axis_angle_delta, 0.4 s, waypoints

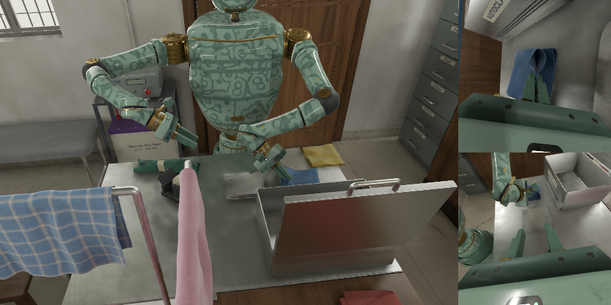R 482 -157 197, 7 82 -57, 99 1 14, 40. L 486 165 25, 43 66 -62, -10 -65 -76, 3. Base. Camera 1332 -43 769, -81 0 -59, 2 100 -3

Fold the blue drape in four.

right position: 0.0 0.0 0.0
left position: 0.0 0.0 0.0; rotation: -0.76 0.08 -0.64 0.1; gripper: 1.3
base: 0.0 0.0 0.0
